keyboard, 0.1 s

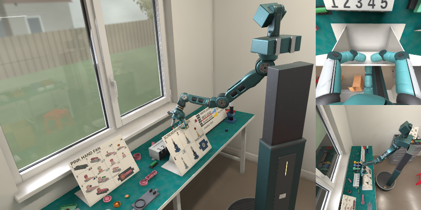R 92 807 1509, 7 100 -6, 94 -5 33, 14, tips 0 -16 135, 13 8 134, -13 8 134. Base. Camera 1803, -4 37 93, 100 10 0

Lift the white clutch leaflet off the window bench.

> x4 thumb 0 1 -2 index -3 -1 -3 middle 2 -2 -3
